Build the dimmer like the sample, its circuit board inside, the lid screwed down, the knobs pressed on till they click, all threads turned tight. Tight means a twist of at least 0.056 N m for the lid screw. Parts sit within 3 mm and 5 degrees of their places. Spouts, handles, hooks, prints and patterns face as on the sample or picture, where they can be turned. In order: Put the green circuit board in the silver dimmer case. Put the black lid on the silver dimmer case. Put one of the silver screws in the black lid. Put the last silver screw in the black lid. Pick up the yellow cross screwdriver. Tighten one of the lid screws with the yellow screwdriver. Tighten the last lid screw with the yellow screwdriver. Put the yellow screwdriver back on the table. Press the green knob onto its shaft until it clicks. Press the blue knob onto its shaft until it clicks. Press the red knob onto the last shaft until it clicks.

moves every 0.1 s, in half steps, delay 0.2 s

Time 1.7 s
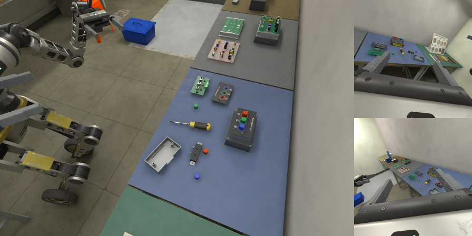C554 R420574324583512554555499416110e365626253 L430602431570512430432483429110e353657466

hold
B504500499
B513500495
B526500489
B539499484
B550499480
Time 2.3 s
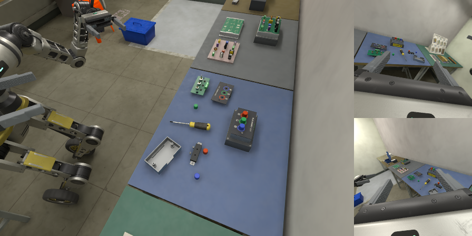C554 R422573323584512553554499416110e367626252 L434602430570512429431483429110e356657466

B558499477
B563499475
L502500499 B565498474
B564498474
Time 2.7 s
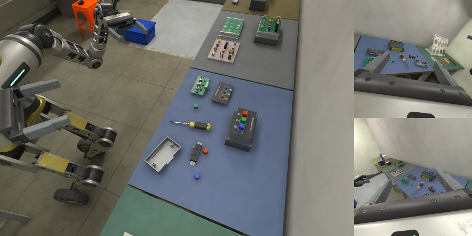C554 R441574315587512548549499413110e380626248 L459602421565512425427483434110e381657462

R499500498 B560499476
B553499479
B544499482
R498500501 B533499486
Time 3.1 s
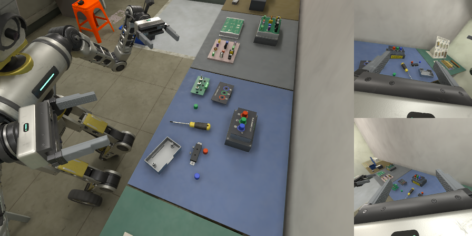C554 R464574304590512542542499409110e397626242 L490602408560512421422483439110e415657455

B521500492
hold
R498498501
hold
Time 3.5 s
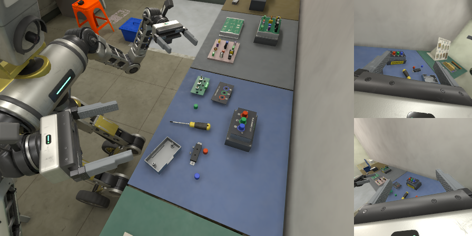C554 R474574298591512538539499408110e407626238 L504602401557512419420483442110e433657450

hold
L500502500
hold
hold
L501502502500500500495
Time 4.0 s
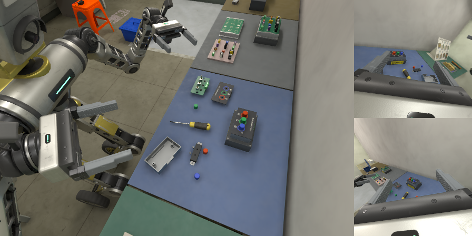C554 R473574298591512539539499408110e407626238 L503602401557512419420483442110e433657450

L505516506503498501500
L510532513509494505479
L516554521518488511500
L522572529528482518472
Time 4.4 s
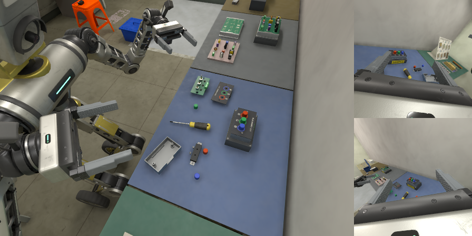C554 R474574298591512539539499408110e407626238 L503605402558513419421484441090e433657450

L524580533535476524500
L524578533537472529473
L522574534538472531500e507464539
L520572535537472534490e516460535
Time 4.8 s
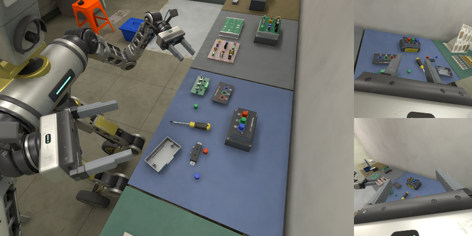C554 R474574298591512539539499408110e407626238 L508619408565538434433487427041e428655455

L518574536535472534500e523458531
L519576533534472535500
L522582529528476533500
L523582522523480527500
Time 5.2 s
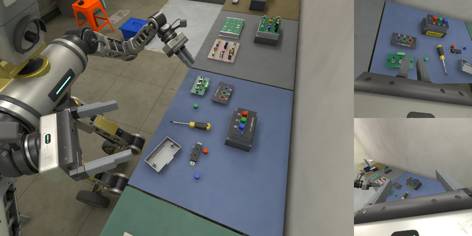C554 R474574298592512539539499408110e407626238 L512635415562568461451494413019e431647463

L520568511514488516500
L516548501
L508524499
hold
